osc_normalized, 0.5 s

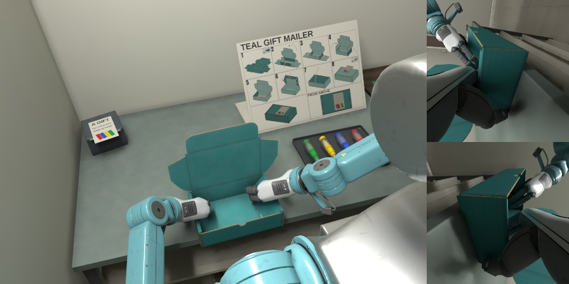R 496 69 882, 71 -1 -71, 1 100 0, 38, tips 15 21 124, 21 77 125, 4 69 125. L 499 266 867, 62 -3 -78, 4 100 0, 4, tips 12 -36 123, 20 -56 122, 4 -55 125. Base. Camera -122 323 1666, 73 -15 -67, -27 -96 -7

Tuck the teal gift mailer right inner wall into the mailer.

[-0.004, -0.036, -0.003, -0.009, -0.197, -0.004, 0.47, 0.001, 0.032, -0.006, 0.000, -0.029, -0.003, -0.001, -0.026, -0.003, 0.000, 0.000, 0.000, 0.000, 0.000, 0.000, 1.00, 0.000, 0.000, 0.000, 0.000, 0.000, 0.000, 0.000, 0.000, 0.000, 0.000, 0.000, 0.000]
